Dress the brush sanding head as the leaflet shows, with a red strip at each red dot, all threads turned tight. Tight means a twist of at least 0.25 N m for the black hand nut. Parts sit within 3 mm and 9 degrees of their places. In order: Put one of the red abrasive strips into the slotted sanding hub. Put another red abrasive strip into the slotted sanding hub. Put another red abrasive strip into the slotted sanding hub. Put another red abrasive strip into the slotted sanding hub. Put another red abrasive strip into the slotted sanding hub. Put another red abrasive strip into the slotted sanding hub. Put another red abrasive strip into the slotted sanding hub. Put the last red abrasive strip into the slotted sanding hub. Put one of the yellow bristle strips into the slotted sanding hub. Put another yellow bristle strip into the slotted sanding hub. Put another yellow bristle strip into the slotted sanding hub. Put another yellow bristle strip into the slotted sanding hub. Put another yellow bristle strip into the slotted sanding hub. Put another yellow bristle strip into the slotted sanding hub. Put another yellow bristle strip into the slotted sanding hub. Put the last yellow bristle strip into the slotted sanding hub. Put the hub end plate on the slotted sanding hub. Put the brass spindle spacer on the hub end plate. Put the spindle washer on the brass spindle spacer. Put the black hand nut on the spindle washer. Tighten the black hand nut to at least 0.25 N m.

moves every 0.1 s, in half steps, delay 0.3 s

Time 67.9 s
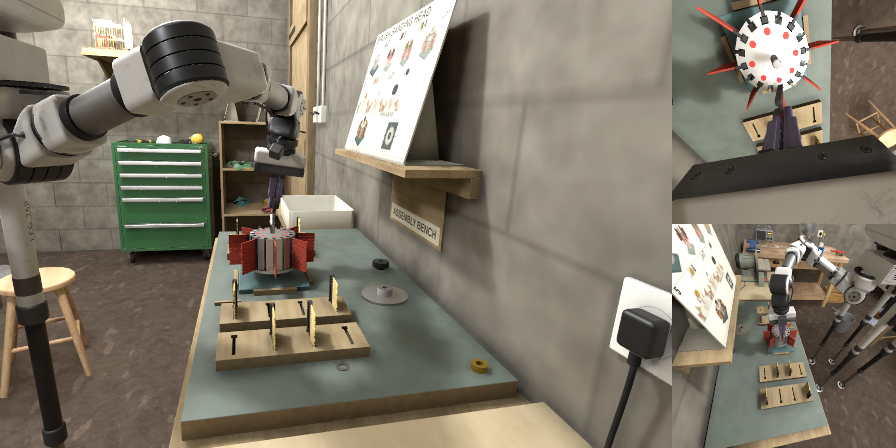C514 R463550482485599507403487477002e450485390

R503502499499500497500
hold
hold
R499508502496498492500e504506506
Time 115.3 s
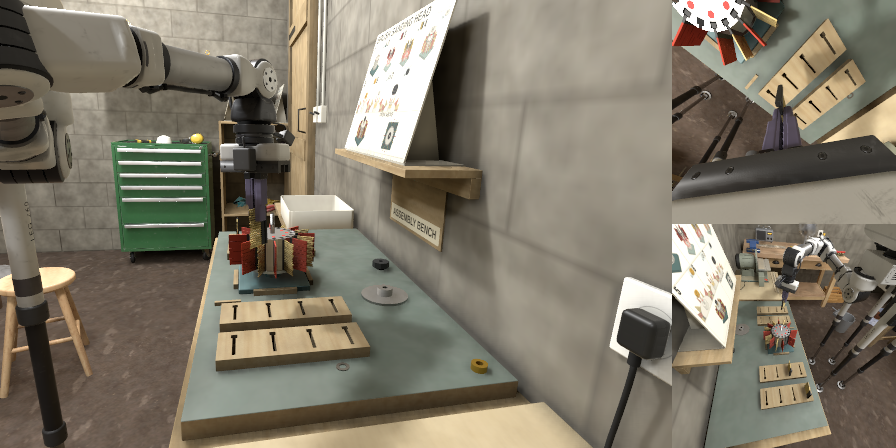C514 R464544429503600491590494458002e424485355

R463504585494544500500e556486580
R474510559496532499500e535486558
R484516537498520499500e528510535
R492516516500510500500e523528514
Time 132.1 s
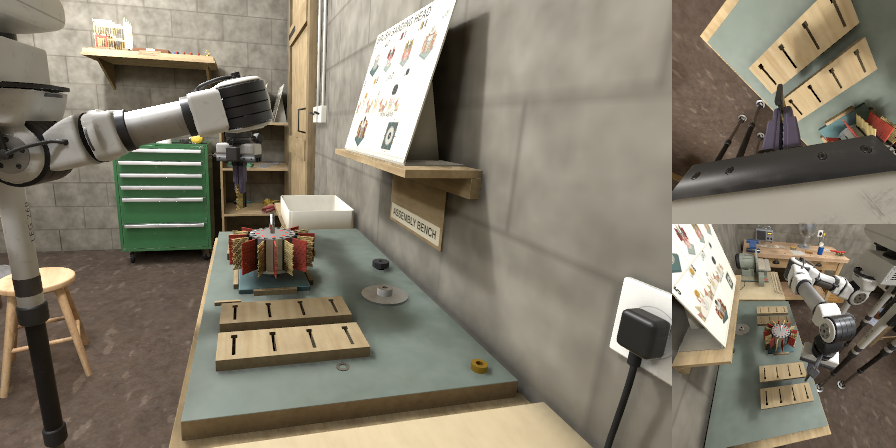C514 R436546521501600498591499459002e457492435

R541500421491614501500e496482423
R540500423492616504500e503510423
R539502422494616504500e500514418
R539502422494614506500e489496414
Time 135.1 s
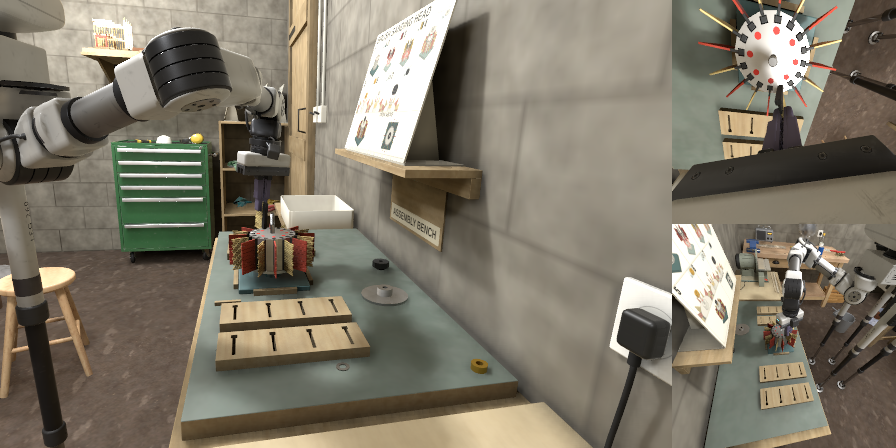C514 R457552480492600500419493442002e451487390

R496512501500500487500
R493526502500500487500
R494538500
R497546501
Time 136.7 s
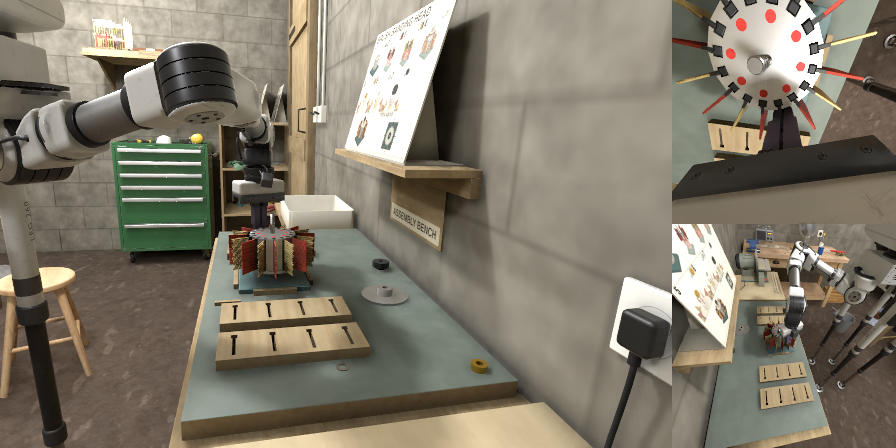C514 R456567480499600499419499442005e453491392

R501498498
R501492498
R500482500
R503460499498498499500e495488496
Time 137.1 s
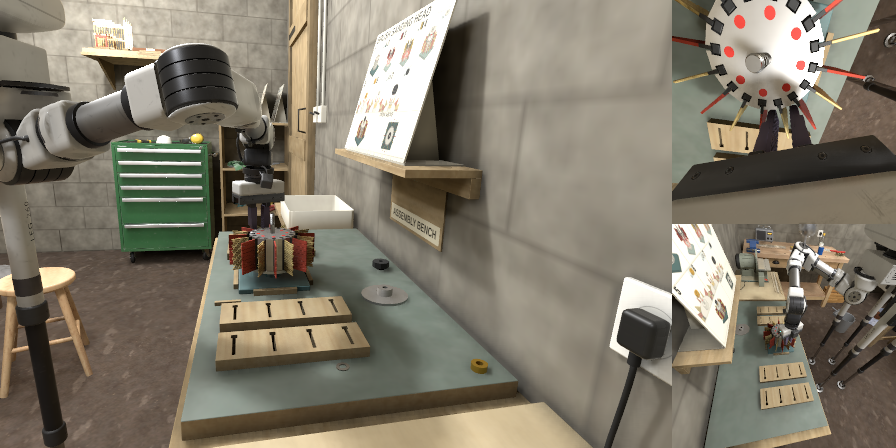C514 R455568481499600500419499442017e453491392

R506434496
R523416482495486496539e486476485
R551412462489468490500e489494475
R576430443485448482500e487502468
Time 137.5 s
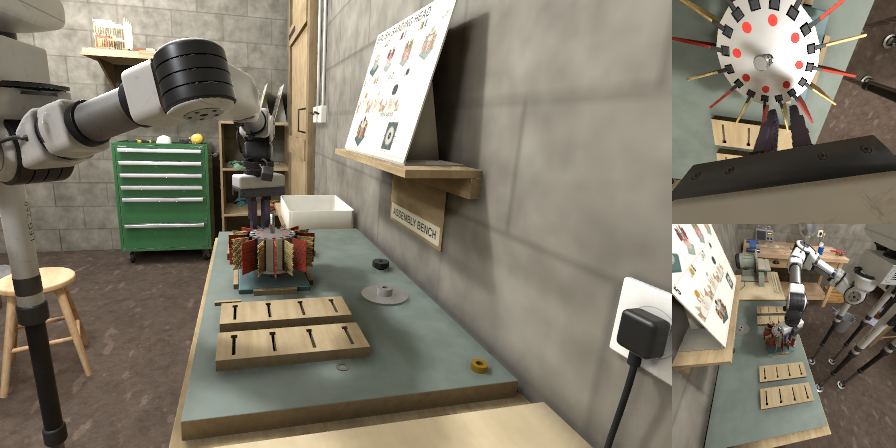C514 R456560480499600499419499441017e452488391

R590458431482434477500
R596488427482424471500
R596512429484420467500
R595536437488422466500
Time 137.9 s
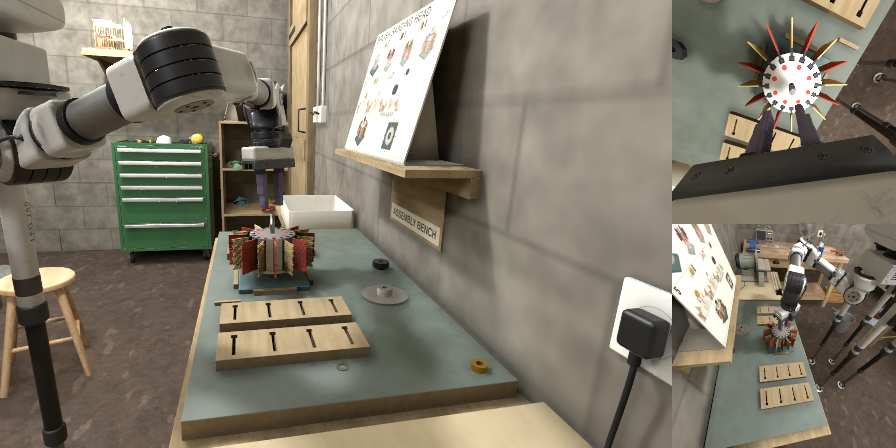C514 R469546470511599492442500419045e449487385

R596554446494428468500
R597568456499440472500
R599576463501454479500
R601578470503470486500
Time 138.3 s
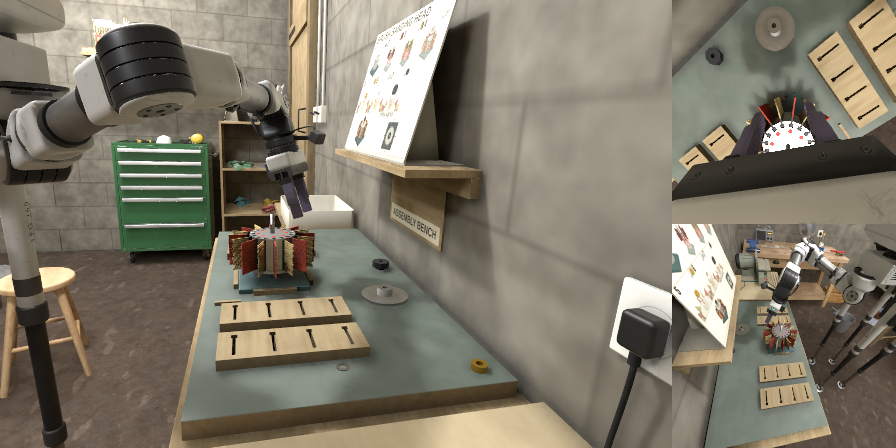C514 R488552457535594497491500400056e443492371

R603580475501486492500
R599574482501494496500
R590564490
R571550494
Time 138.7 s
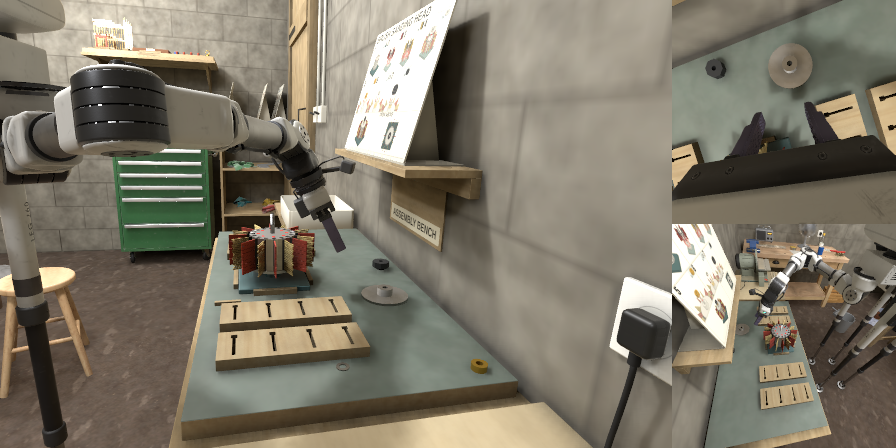C514 R508567450544589506514500401056e442504365

R547534499
R525520500
R510508501
hold
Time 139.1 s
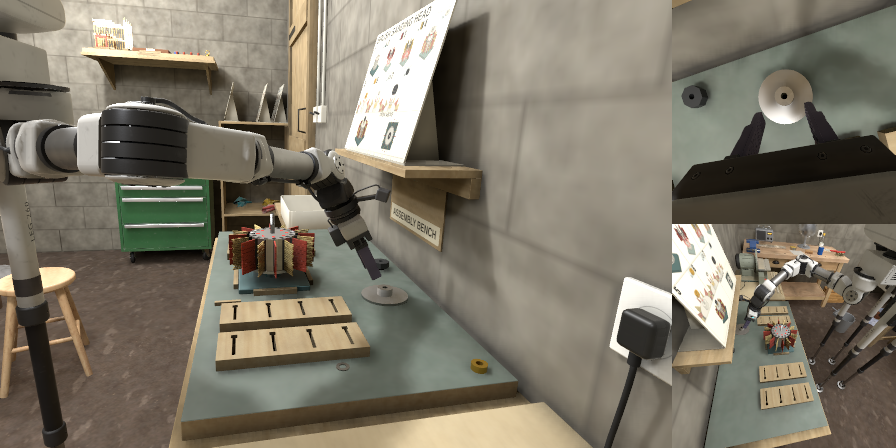C514 R523577448545589507515500401056e446511370

hold
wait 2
R508510503
R514520503
R520532504
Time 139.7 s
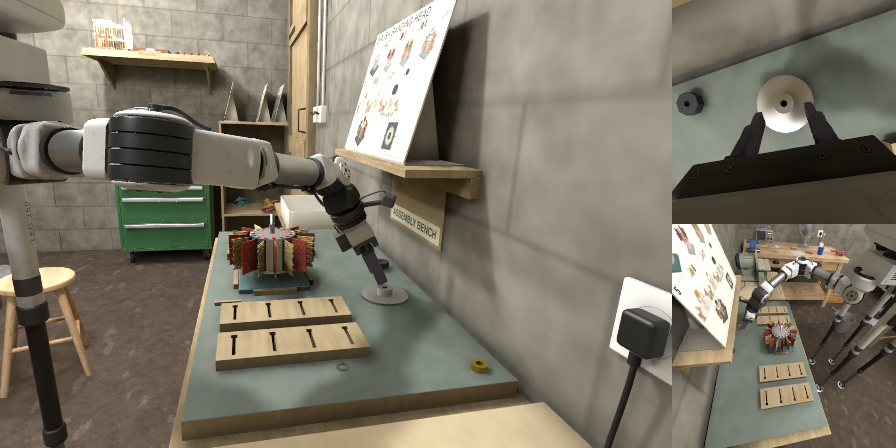C514 R524578448545589507515501401056e446512370

R520536504
R516532503
R512520502498502499460
R506510500498502499460
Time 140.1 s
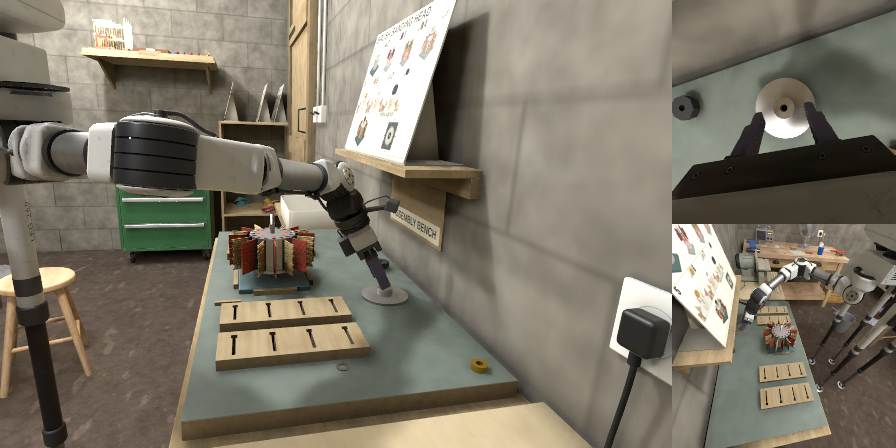C514 R527582449545589507515501401056e448515373

R502504501500500500460
R498500499500500500460
R498498499500500500465
hold
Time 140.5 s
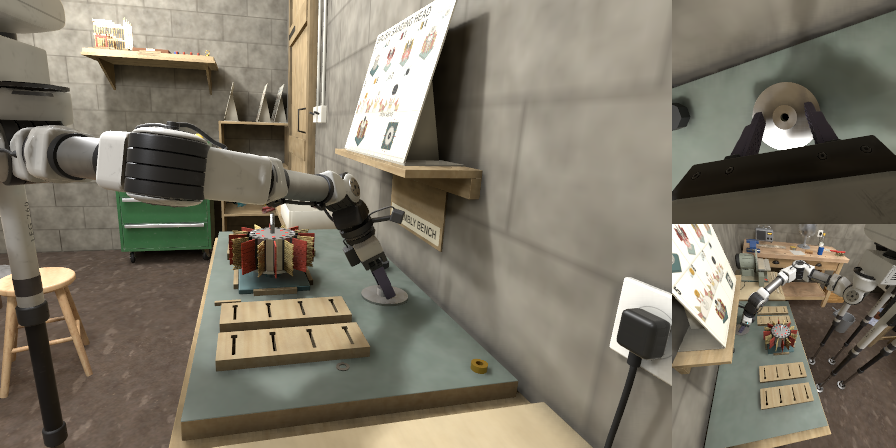C514 R529586449545589506514500401042e449517374

hold
R496490499
R491478497
R469460492
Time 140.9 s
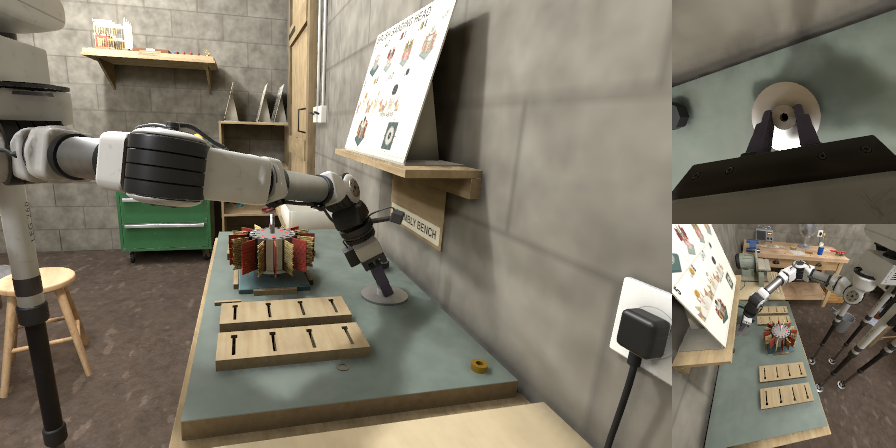C514 R529586449545589506514500401029e449517374

R446446486
R427430480
R417420477
R414410480
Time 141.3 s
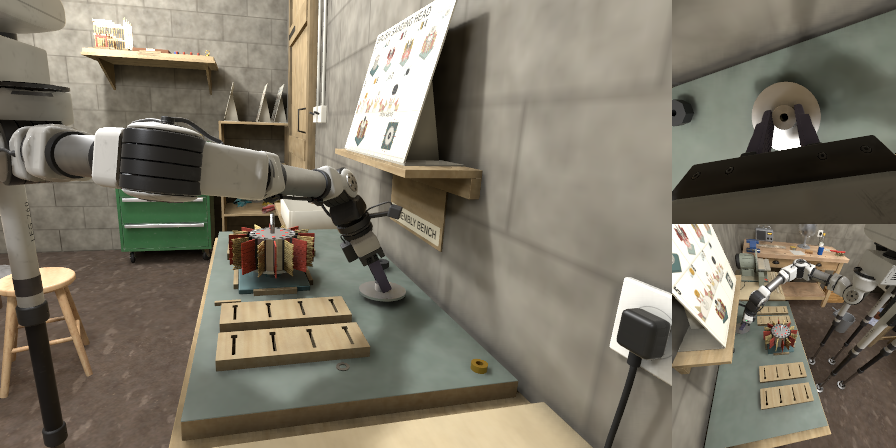C514 R525581448545589506514500401029e446512370

R415404482
R421398491
R425396498
R428396514499500502500
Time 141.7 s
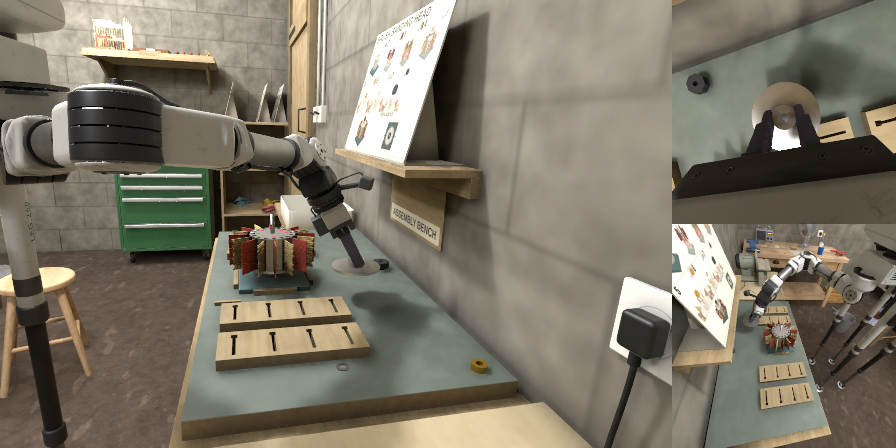C514 R508565444545589506514500401029e436501360

R429400529
R427414549501500503500e503458522
R419434566e525482534
R413470578e539490547
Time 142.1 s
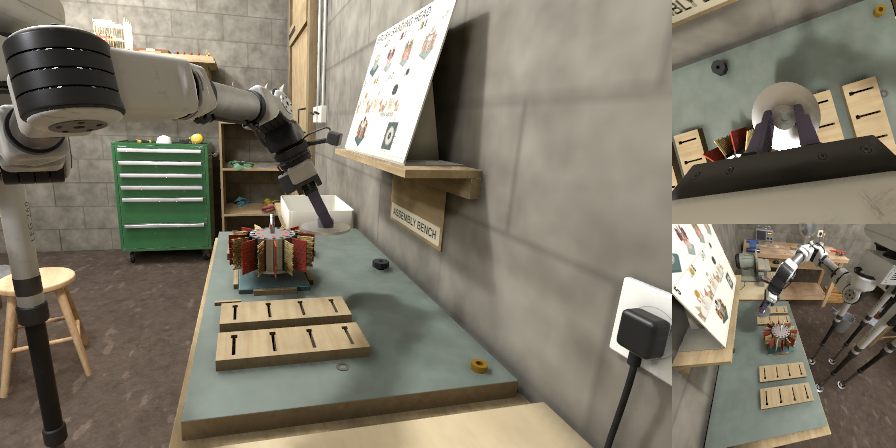C514 R493544445545589506514500401029e430489358

R412504580
R423534565
R441550544
R465548524
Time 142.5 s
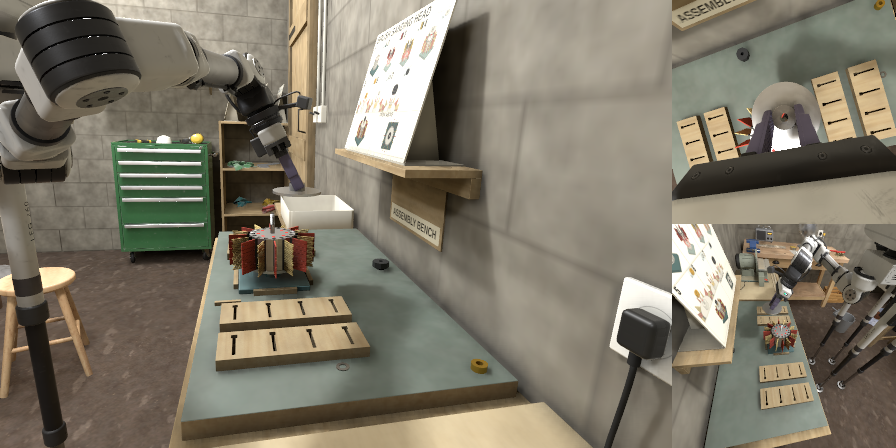C514 R477534458544589507514500401029e436486366

R484536511
R495520503
R498512499
hold
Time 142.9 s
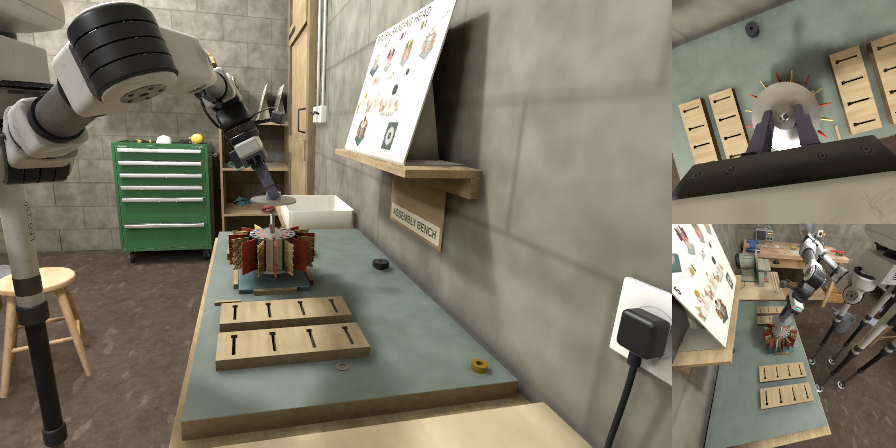C514 R467543466544589506514500401029e441486372

hold
hold
R502502501
R504506501501500498500
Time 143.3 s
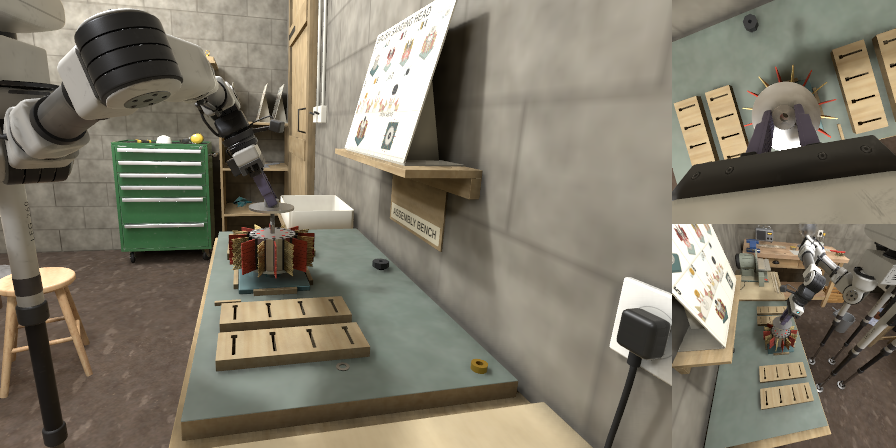C514 R466545466544589507514500401029e441487372

R504508501
R502508501
R500510500
R498510499
R498508499
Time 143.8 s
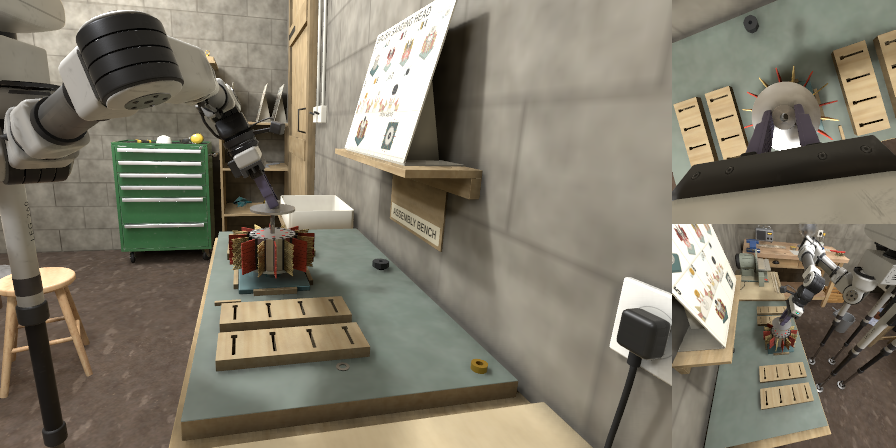C514 R467546467545589507514500401029e441487372

R500506500
hold
hold
hold
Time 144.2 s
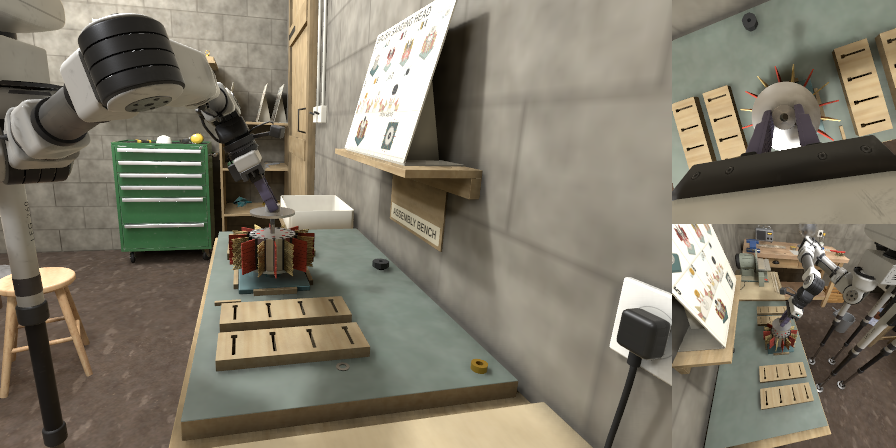C514 R467548466545589507514500401029e442488372

R501508498
R499518496
R499528496
R501528498
R500520500
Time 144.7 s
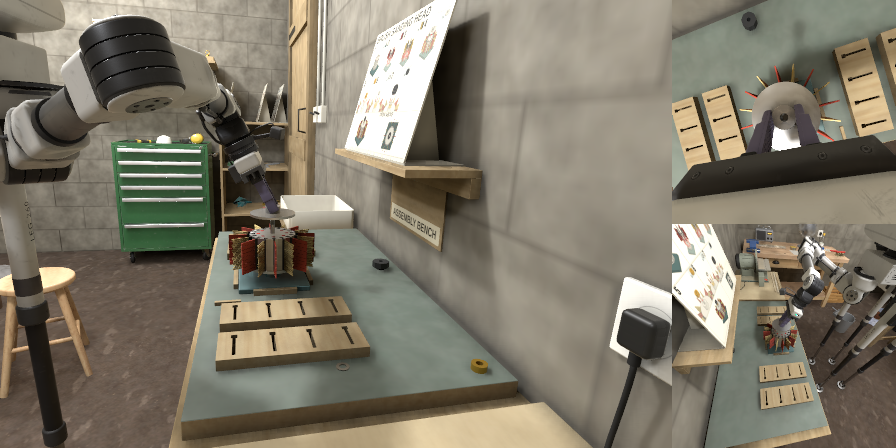C514 R467549466545589507514500401029e442489372

R500510500
R499504504
R498506506
hold
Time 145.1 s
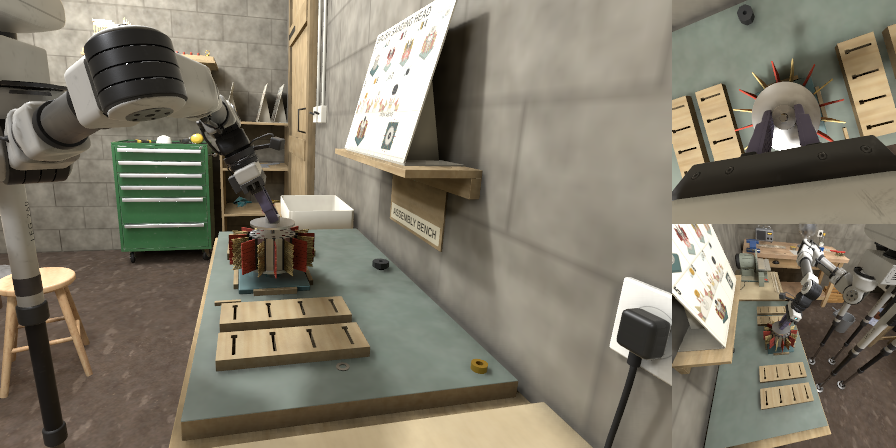C514 R467554466545589507514500401029e443490372

R500502500
hold
hold
hold
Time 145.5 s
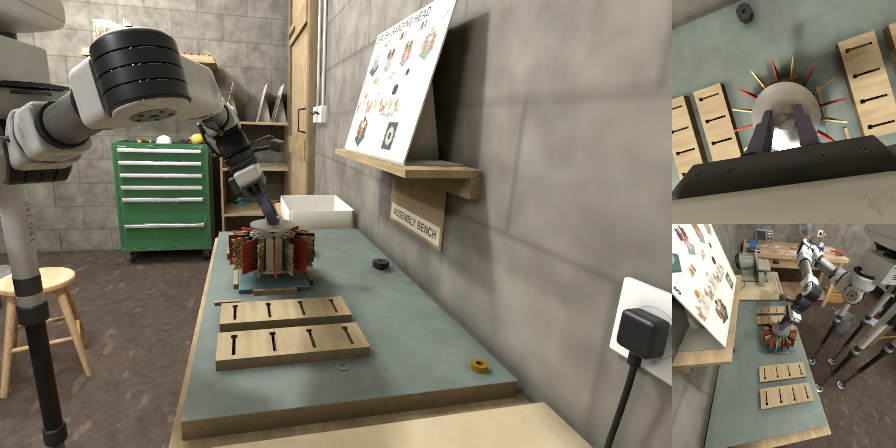C514 R467555466545589506514500401029e443491373

R500508500
R500516500
R500518500
R500516500500500500517
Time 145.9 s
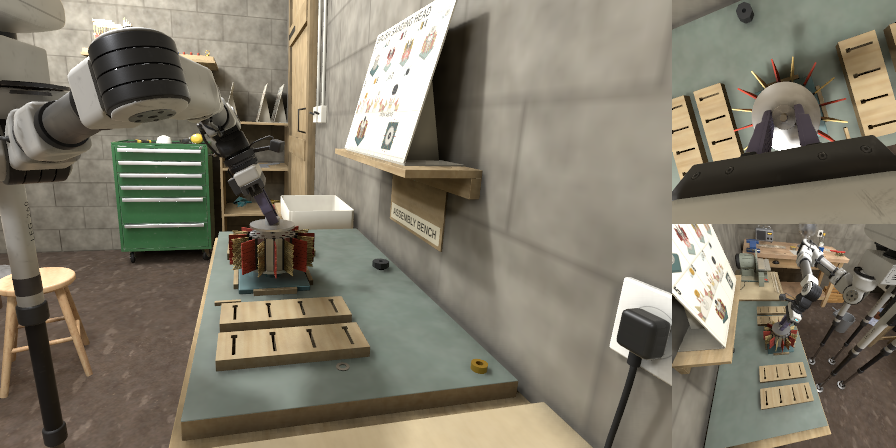C514 R467555466545589507514500401029e443491373

R500512500
R500504500
R500490500
R500474500
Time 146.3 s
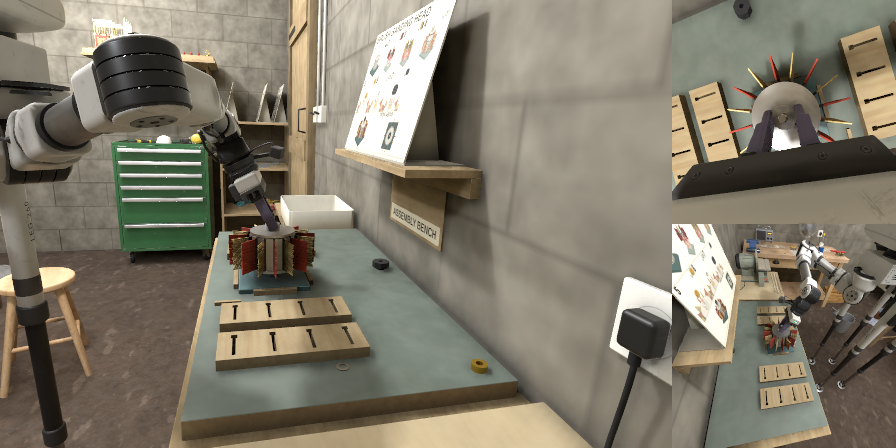C514 R467559466545589507514500401030e444493373

R504448495
R511432485
R536430455498504499500
R561442425499506497500
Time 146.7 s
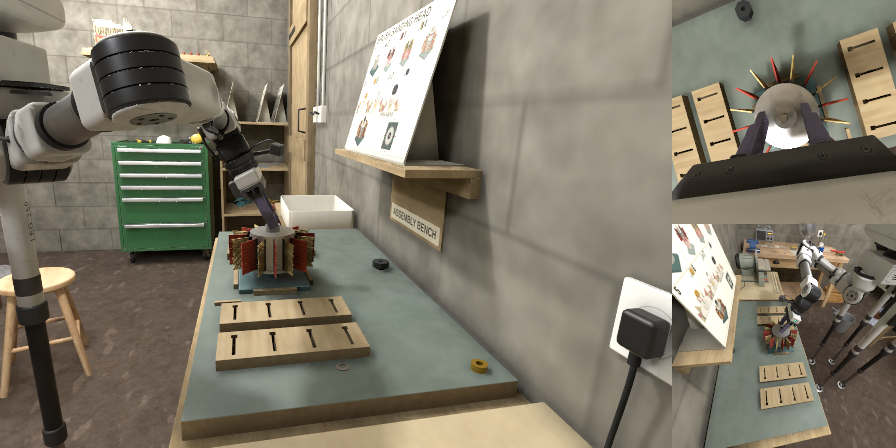C514 R467554466545589507514500401046e443490372

R578456406501508498500
R581466403501508498500
R583474401499510497500
R583482401499510496500
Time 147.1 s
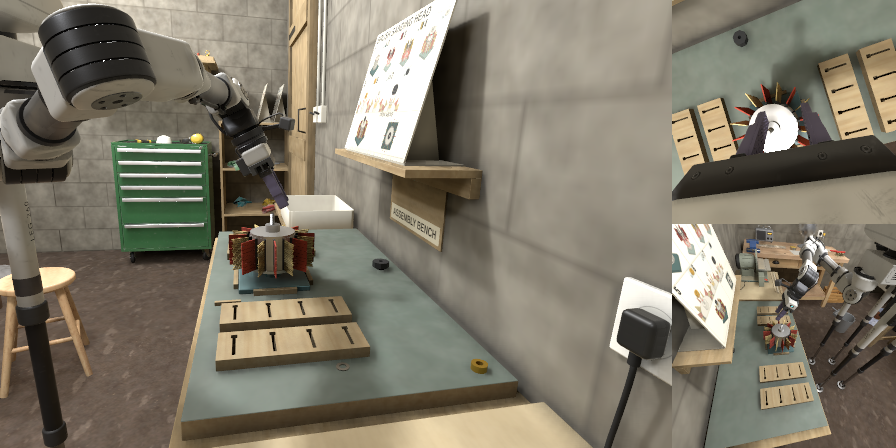C514 R477541453546589505511500401046e433488361

R586494400499512496500
R588506401499512496500
R590518406499514496500
R589528410499514496500
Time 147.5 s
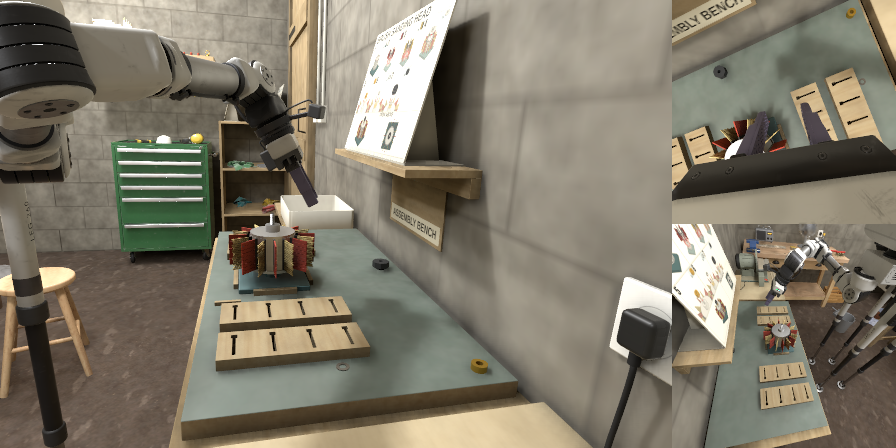C514 R494538433548588502504500400046e424491352

R588540413499514496500
R589550418499514496500
R588562426499514496500
R586570432499514496500
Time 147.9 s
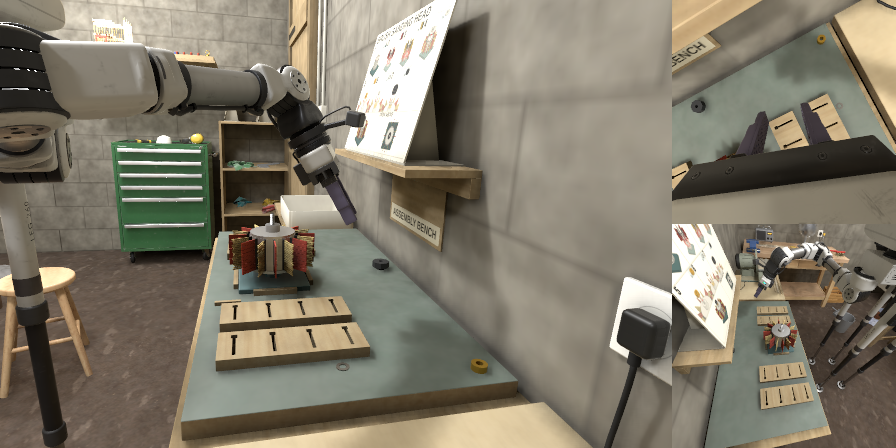C514 R512543415550587497495500400046e422497349

R584578437499514496500
R585582442499514496500
R585584448499512496500
R583584454499510496500
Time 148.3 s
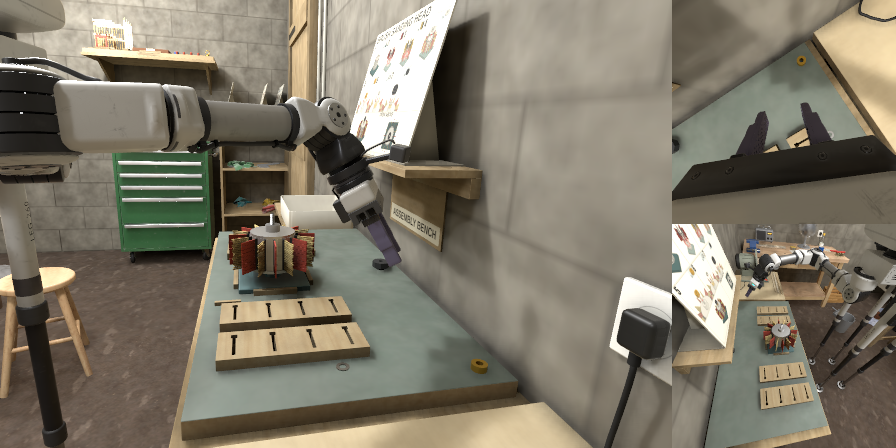C514 R529556400551586492485500401046e426506350

R577576460499508496500
R565564469499508496500
R547546480
R530530491
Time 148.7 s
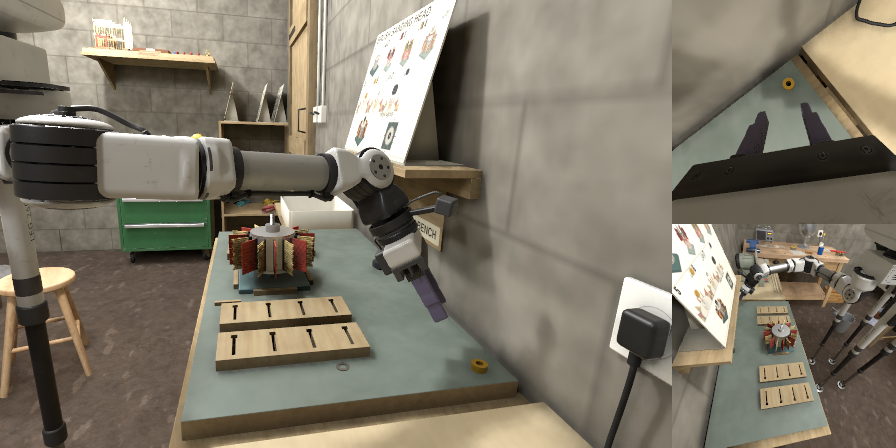C514 R545573389552585488477500403046e434516355

R515514499
hold
hold
hold
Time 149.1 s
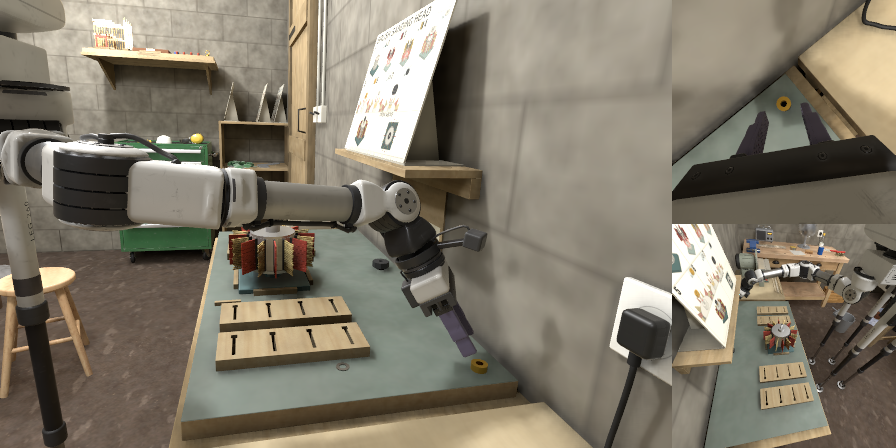C514 R552580386553584487475500403046e438520359

hold
R507508498
R514516496
R520528496
R523532495
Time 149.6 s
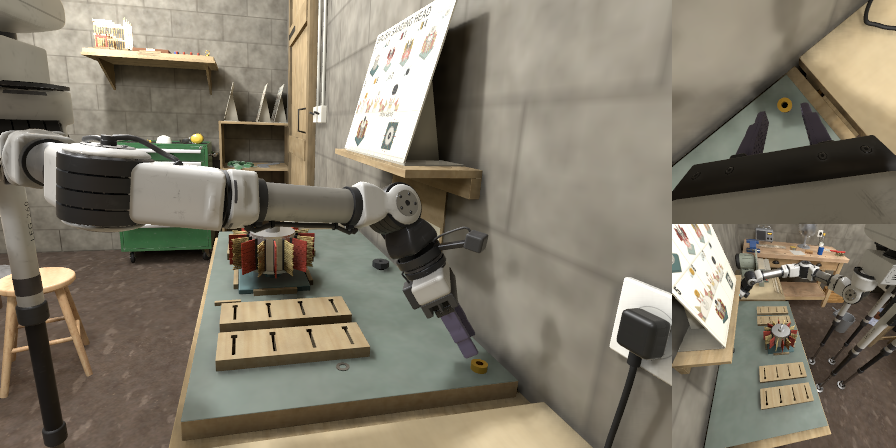C514 R553580386553584487475500403046e438521360

R520528496
R513518498498500499460
R504510499498500499460
R501504498500500500460
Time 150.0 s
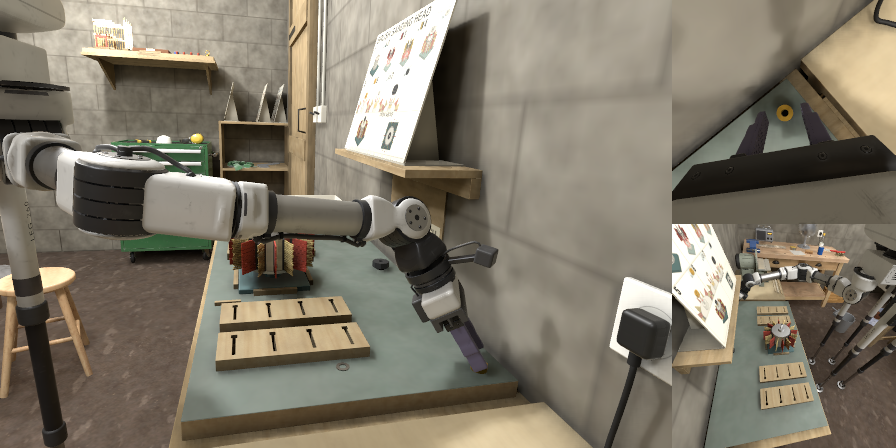C514 R557586385553584487475501403046e441524363

hold
R501498498500500500468
R500500500
R500498500
